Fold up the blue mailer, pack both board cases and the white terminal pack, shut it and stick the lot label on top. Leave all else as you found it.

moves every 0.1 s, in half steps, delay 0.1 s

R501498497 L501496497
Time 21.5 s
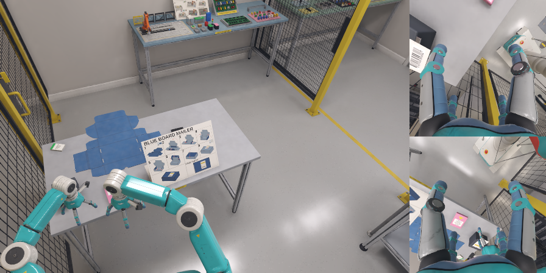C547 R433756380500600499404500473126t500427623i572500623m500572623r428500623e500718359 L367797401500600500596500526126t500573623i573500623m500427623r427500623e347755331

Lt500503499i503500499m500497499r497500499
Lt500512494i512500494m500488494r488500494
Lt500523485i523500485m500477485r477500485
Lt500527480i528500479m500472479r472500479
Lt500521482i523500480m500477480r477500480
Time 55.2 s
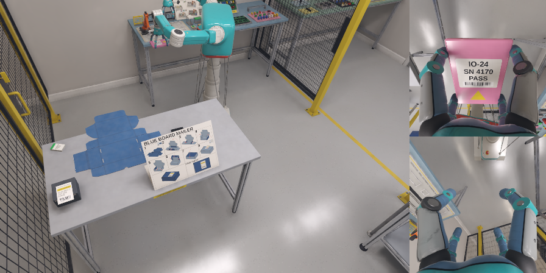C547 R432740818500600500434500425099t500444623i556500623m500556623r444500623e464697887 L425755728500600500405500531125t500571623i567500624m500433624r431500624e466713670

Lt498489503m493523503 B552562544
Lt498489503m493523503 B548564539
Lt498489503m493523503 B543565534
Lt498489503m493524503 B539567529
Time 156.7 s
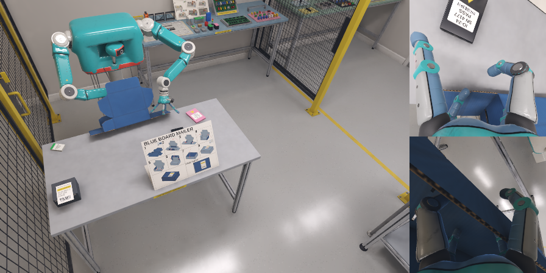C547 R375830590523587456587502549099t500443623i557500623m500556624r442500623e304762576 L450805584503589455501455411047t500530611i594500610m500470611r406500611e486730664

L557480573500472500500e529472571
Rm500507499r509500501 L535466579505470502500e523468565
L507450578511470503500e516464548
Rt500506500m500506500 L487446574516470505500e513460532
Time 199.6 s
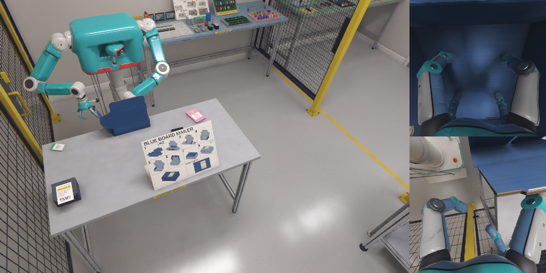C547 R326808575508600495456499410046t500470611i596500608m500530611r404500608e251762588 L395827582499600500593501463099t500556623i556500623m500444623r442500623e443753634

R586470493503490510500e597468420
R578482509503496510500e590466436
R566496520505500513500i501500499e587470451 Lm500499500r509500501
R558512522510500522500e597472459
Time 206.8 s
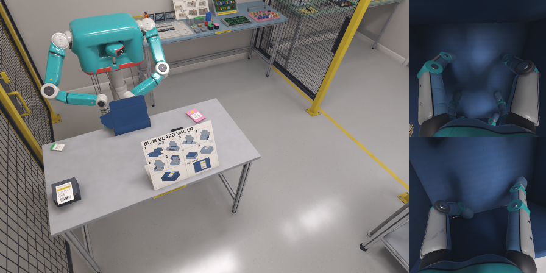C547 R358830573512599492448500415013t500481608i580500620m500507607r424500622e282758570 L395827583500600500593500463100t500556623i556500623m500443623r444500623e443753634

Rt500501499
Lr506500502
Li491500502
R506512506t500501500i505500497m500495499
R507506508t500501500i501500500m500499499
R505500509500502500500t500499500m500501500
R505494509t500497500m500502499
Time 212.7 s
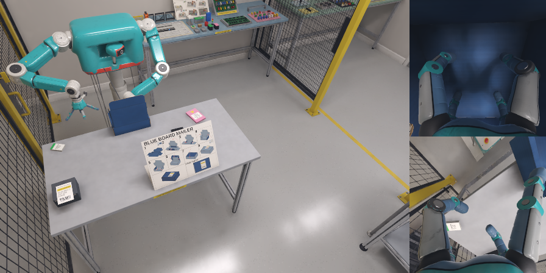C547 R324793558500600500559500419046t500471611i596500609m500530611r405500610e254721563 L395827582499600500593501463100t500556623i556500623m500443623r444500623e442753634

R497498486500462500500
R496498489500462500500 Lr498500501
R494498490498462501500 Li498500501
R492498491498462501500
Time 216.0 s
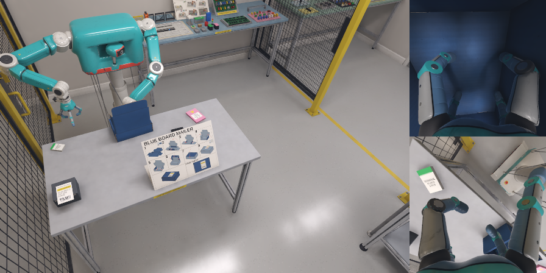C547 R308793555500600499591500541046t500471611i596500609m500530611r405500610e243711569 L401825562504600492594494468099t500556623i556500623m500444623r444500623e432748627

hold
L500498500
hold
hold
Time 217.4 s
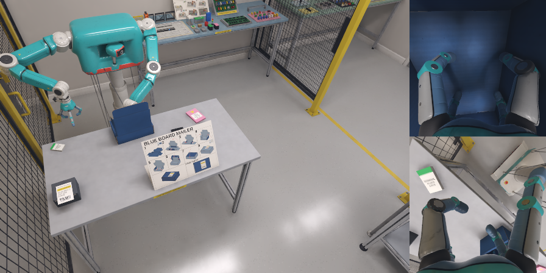C547 R308793555500600499591500541046t500471611i596500609m500530611r405500610e243711569 L402825559504600491594494468099t500556623i556500623m500444623r444500623e429747626

B503500500
B505500500
B506500500
B508500500
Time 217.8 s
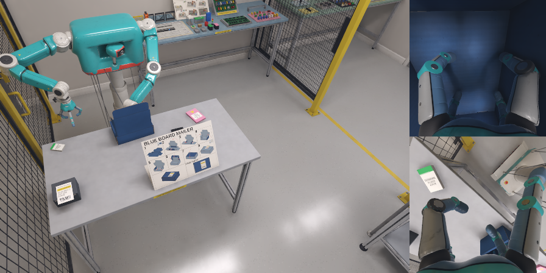C547 R309793554500600499591500541046t500471611i596500609m500530611r405500610e243711568 L403825558504600491594494468099t500556623i556500623m500444623r444500623e430747624

B509500500
B509500500
B510500500
B511500500
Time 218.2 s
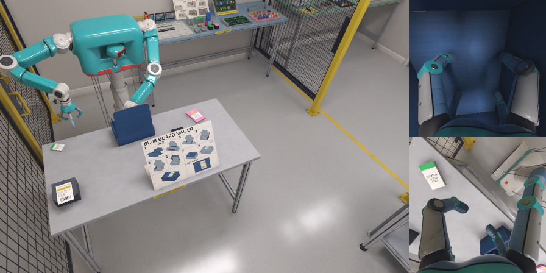C547 R311793551500600499591500541046t500471611i596500609m500530611r405500610e245711565 L404825554504600491594494468099t500556623i556500623m500444623r444500623e431747621

B510500500
B510500501
B510500501
B509500501
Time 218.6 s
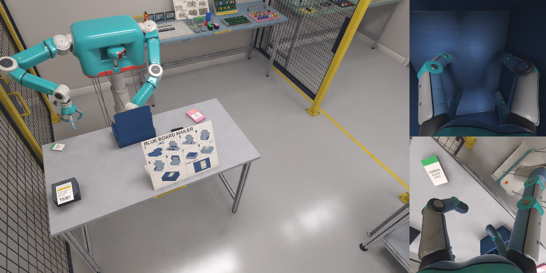C547 R313793547500600499591500541046t500471611i596500609m500530611r405500610e247711561 L406825550504600491594494468099t500556623i556500623m500444623r444500623e433747617

B507500501
B506500501
B505500501
B503500501
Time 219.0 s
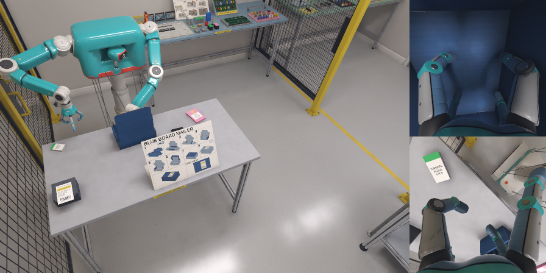C547 R314793544500600499591500541046t500471611i596500609m500530611r405500610e248711558 L408825547504600491594494468099t500556623i556500623m500444623r444500623e435747614

hold
B502500501
B503500501
B505500501
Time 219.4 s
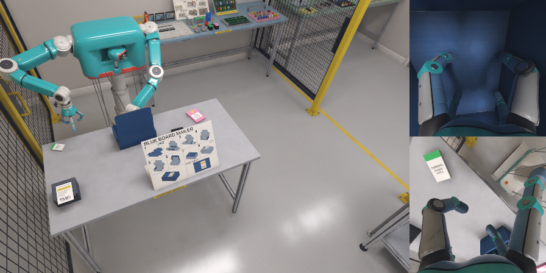C547 R314793543500600499591500541046t500471611i596500609m500530611r405500610e249711557 L408825547504600491594493468099t500556623i556500623m500444623r444500623e435747613

B507500501
B508500500
B509500500
B510500500
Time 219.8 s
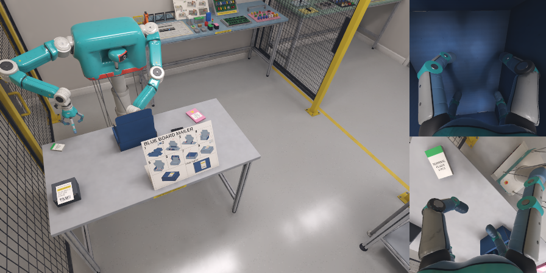C547 R316793540500600499591500542046t500471611i596500609m500530611r405500610e250711554 L410825544504600491595494468099t500556623i556500623m500444623r444500623e436747611

B509500500
B507500500
B505500500
B503500500
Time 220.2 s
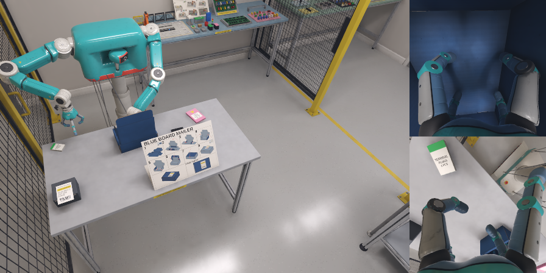C547 R318793537500600499591500542046t500471611i596500609m500530611r405500610e252711551 L411825541504600491595494468099t500556623i556500623m500444623r444500623e438747608

hold
hold
hold
L486462517
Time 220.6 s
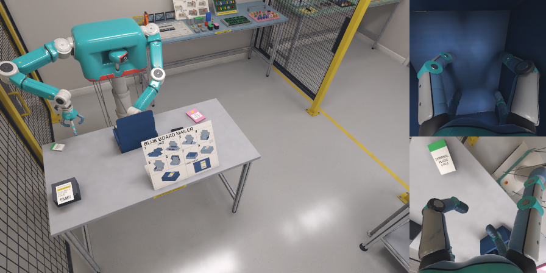C547 R318793537500600499591500542046t500471611i596500609m500530611r405500610e252711550 L411825540504600491595494468099t500556623i556500623m500444623r444500623e438747607

L476426534
L474410544
L476416550
L478434567
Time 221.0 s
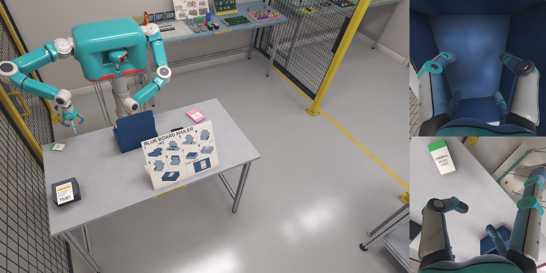C547 R318793537500600499591500542046t500471611i596500609m500530611r405500610e252711550 L407811547504599491594493468099t500556623i556500623m500444623r444500623e448744608

L488456585
L504472592503504501500
L521480589504510503500
L538488575505522502500
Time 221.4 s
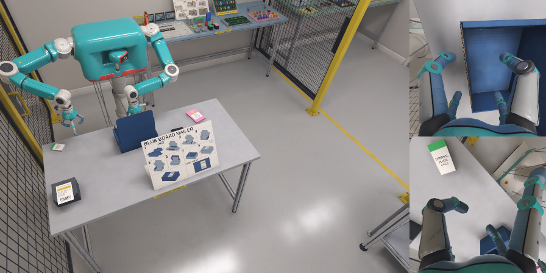C547 R318793537500600499591500542046t500471611i596500609m500530611r405500610e252711550 L406802565504600491594494466099t500556623i556500623m500444623r444500623e460743613

L552494565510530501500
L563496559511534503500
L568498556511536503500
L569498549508536502500
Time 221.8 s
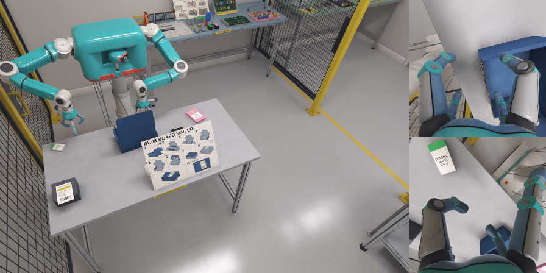C547 R318793537500600499591500542046t500471611i596500609m500530611r405500610e252711550 L418801578500600496584498446099t500556623i556500623m500444623r444500623e474742622

L569498541507536501500
L570500534505536502500
L568502526503536501500
L569502516500536500500
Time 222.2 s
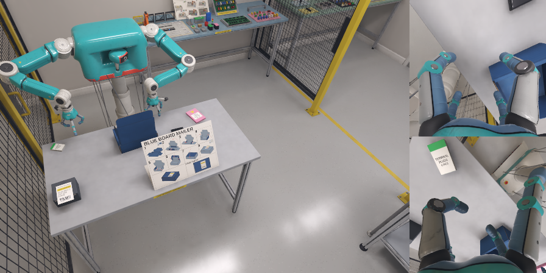C547 R318793537500600499591500542046t500471611i596500609m500530611r405500610e252711550 L433801587499600501567501426099t500556623i556500623m500444623r444500623e486737633

L568502510500536500500
L563502501500536500500
L559504490500536500500
L552502478500536500500
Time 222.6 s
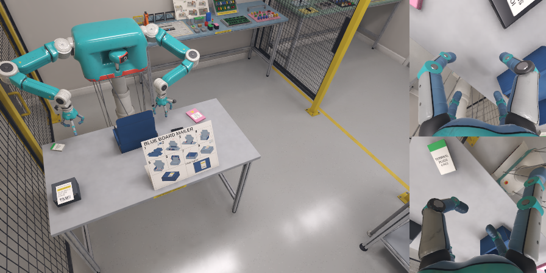C547 R318793537500600499591500542046t500471611i596500609m500530611r405500610e252711550 L447802588499600501545501411099t500556623i556500623m500444623r444500623e492732641

L547502469498536501500
L543502462498536501500
L542504456500536500500
L541502454500538500500
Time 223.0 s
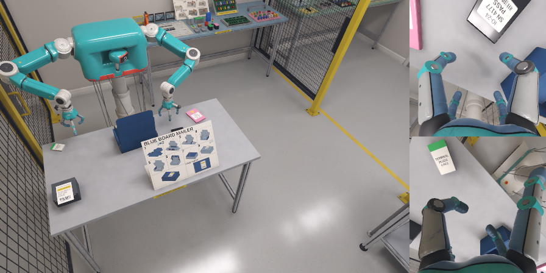C547 R318793537500600499591500542046t500471611i596500609m500530611r405500610e252711550 L457804581499600501520501402099t500556623i556500623m500444623r444500623e493729641

L538502453500538500500
L538502453499536498500
L539502455497536499500
L542504456498536501500
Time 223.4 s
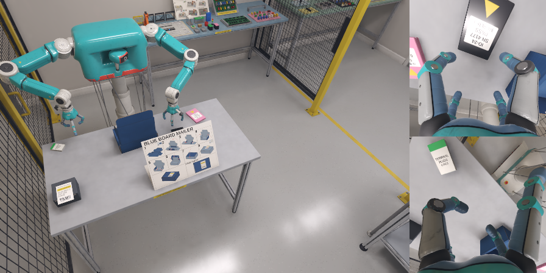C547 R318793537500600499591500542046t500471611i596500609m500530611r405500610e252711550 L466805570499600501492501400099t500556623i556500623m500444623r444500623e490729635

L541502454500536500500
L538502453500538500500
L535502457500534500500
L522500474497522499500
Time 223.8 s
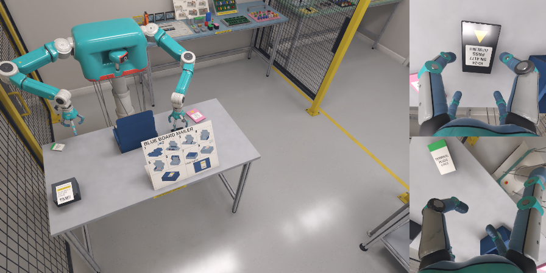C547 R318793537500600499591500542046t500471611i596500609m500530611r405500610e252711550 L474806560499600501466501406099t500556623i556500623m500444623r444500623e486729629

L508498493
hold
L499498503500500500500
hold
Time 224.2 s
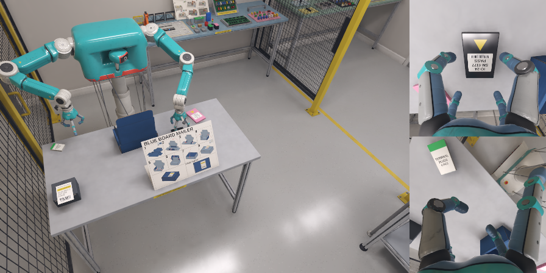C547 R318793537500600499591500542046t500471611i596500609m500530611r405500610e252711550 L476806558499600500460500408099t500556623i556500623m500444623r444500623e484730626

hold
hold
Lt500509499i509500499m500492499r492500499
Lt500526494i526500494m500474494r474500494
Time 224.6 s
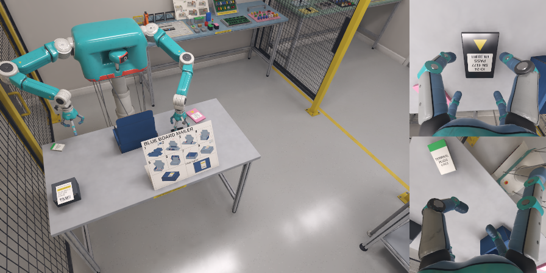C547 R318793537500600499591500542046t500471611i596500609m500530611r405500610e252711550 L476806558499600501460500408099t500556623i556500623m500444623r444500623e484730626

Lt500538485i539500485m500461485r459500483
Lt500539478i540500477m500460477r460500478
Li528500479m500472479r472500479
Lt500513488
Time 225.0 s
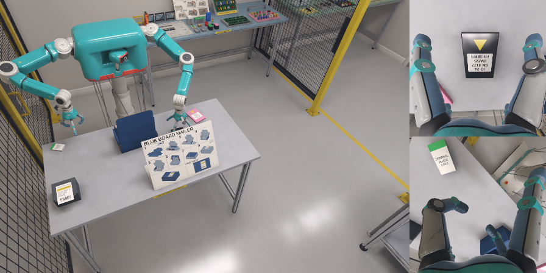C547 R318793537500600499591500542046t500471611i596500609m500530611r405500610e252711550 L476806558499600501460500408126t500592611i591500612m500409612r408500612e484730626

Li505500494
hold
L500502500t500498502i499500501m500502502r504500505
L499528494t500488510i490500509m500510509r512500511
L498556488500498500500t500489509i490500508m500510508r512500510
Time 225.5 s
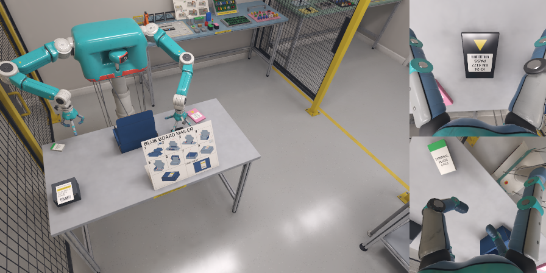C547 R318793537500600499591500542046t500471611i596500609m500530611r405500610e252711550 L476807558499600500460500408126t500604600i603500602m500397602r397500601e484730626

L497564490t500493504i493500505m500506504r508500505
L498558497i499500500r501500500
L499554503t500503495i499500499m500498497r501500499
L499548503t500495503i495500502m500486486
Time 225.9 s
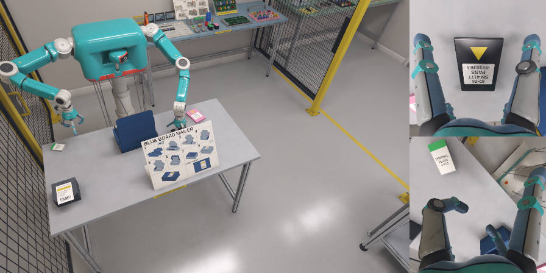C547 R318793537500600499591500542046t500471611i596500609m500530611r405500610e252711550 L476819556499600501461500408126t500592611i592500612m500409613r409500613e477737622

L499530503t500495504i498500501r502500501
Li497500502r503500502
Lt500499500i499500500r499500499
Lt500497502i494500504m500499500r503500502
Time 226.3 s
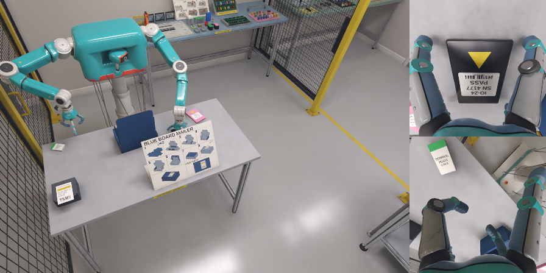C547 R318793537500600499591500542046t500471611i596500609m500530611r405500610e252711550 L476827556499600501461500408126t500588613i589500613m500399604r410500612e473741621

Li497500502m500500501r501500500
Lt500490507i489500507m500509507r510500506
Lt500490507i488500507m500513510r512500508
Lt500489507i488500507m500509507r511500508
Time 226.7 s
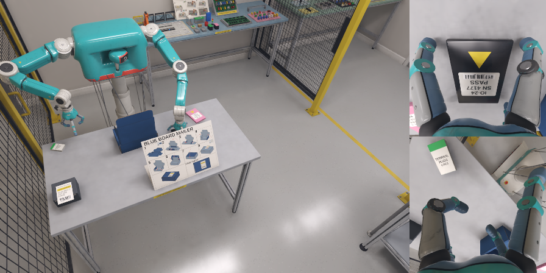C547 R318793537500600499591500542046t500471611i596500609m500530611r405500610e252711550 L476827556499600501461500408126t500584616i584500616m500399604r413500614e473741621

Lt500490504i489500504m500505502r510500506
Lt500492502i490500502m500507504r512500504
Lt500494501m500510506r512500502
Lt500502499i499500501m500511508r505500501
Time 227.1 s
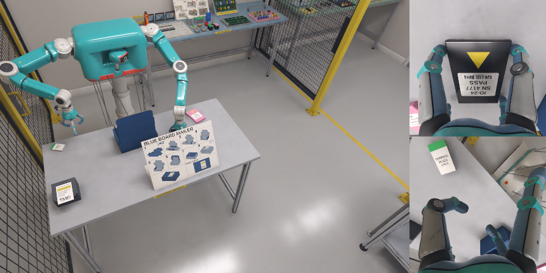C547 R318793537500600499591500542046t500471611i596500609m500530611r405500610e252711550 L476826556499600501461500408126t500571623i570500623m500410612r426500622e473741621

Lt500510496m500513508r500500501
Lm500512506
Lm500513504r499500500
Lt500495503i494500502m500504502r506500502
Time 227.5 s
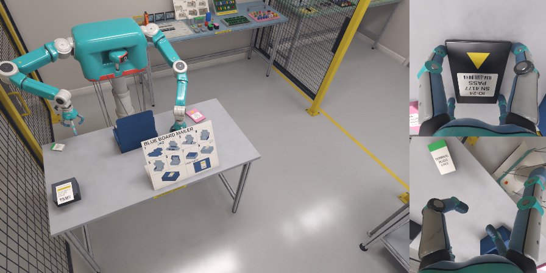C547 R318793537500600499591500542046t500471611i596500609m500530611r405500610e252711550 L476826556499600501461500408126t500578620i570500623m500424621r430500623e473741621

Lt500487505i485500503m500509503r515500503
Lt500482507i477500504m500517505r524500504
Lt500484505i476500503m500521505r526500503
L500492500t500487504
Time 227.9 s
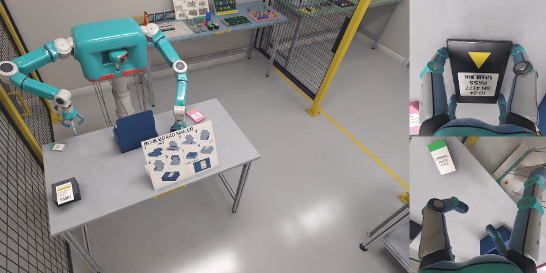C547 R318793537500600499591500542046t500471611i596500609m500530611r405500610e252711550 L476826556499600501461500408126t500573622i566500624m500429623r433500624e473741621

L500464500i477500503
L500430500
L500412500
L499418503
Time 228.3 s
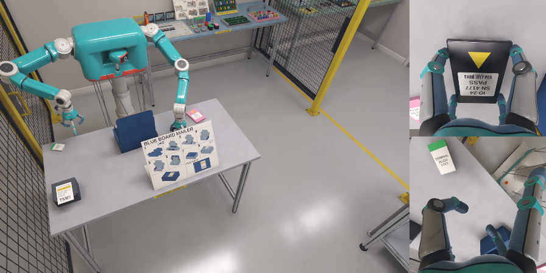C547 R318793537500600499591500542046t500471611i596500609m500530611r405500610e252711550 L476819556499600500461500408126t500572623i565500625m500430623r434500624e477737622

L499446503
hold
L500496500
hold
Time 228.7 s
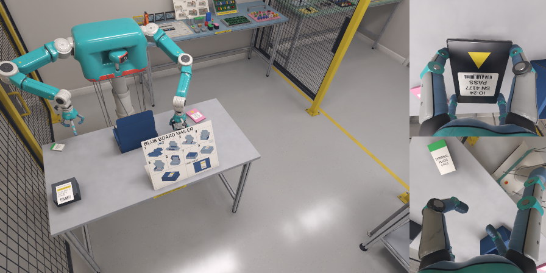C547 R318793537500600499591500542046t500471611i596500609m500530611r405500610e252711550 L476808556499600500461500408126t500572623i565500625m500430623r434500624e482731624

hold
L487468519i477499502r524499503
L472444536i477499502r524499503
L455456560i477499502r524499503
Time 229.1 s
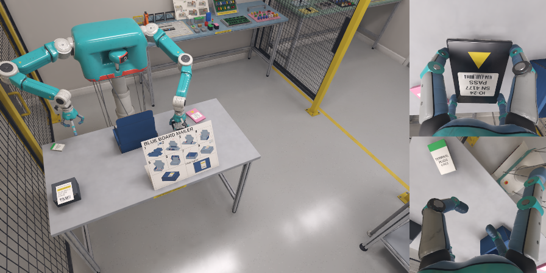C547 R318793537500600499591500542046t500471611i596500609m500530611r405500610e252711550 L475806557499600501461500408126t500572623i565500625m500430623r434500624e483730625

L440482577i477499502r524499503
L435498585t500488503i477498502r524498503
L435500585i477498503r524498503
L435500585i477498503r524498503
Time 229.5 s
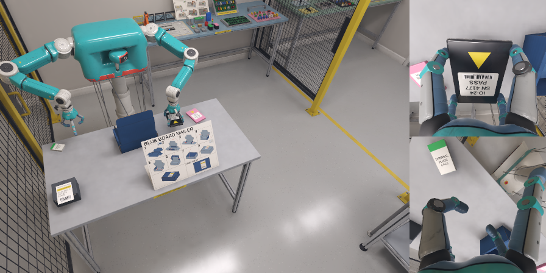C547 R318793537500600499591500542046t500471611i596500609m500530611r405500610e252711550 L464801571499600500461500408126t500572623i565500624m500430623r434500624e491726635

L436498582i477498503r525498503
L437496568500496500500i477498503r525498503
L442496549500488500500i476498502r525498503
L456496525501476502500i476498502r525498503
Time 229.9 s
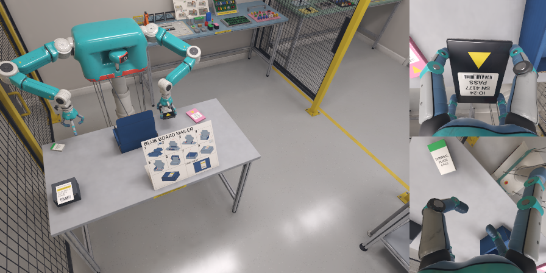C547 R318793537500600499591500542046t500471611i596500609m500530611r405500610e252711550 L451801588500600500462500408126t500572623i565500624m500430623r434500624e495727642

L471498509503466501500t500489504i476498503r525498503
L478498501502462499500i477498503r525498503
L480496497500464500500i477497502r524497503
L478494494500464500500i477497502m501519504r525497503
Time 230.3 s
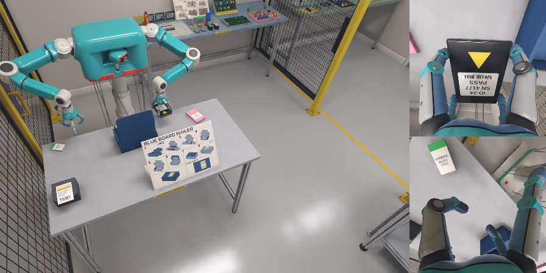C547 R318793537500600499591500542046t500471611i596500609m500530611r405500610e252711550 L443801591499600501483501401126t500572623i565500624m500430623r434500624e493730641

L477494492500462500500t500489503i476497502m501519504r525497503
L477496492500462500500i477497503m501519504r525497503
L477496492500462500500i477497503m501519504r525497503e488508484
L479496491500462500500i477497503m501519504r525497503
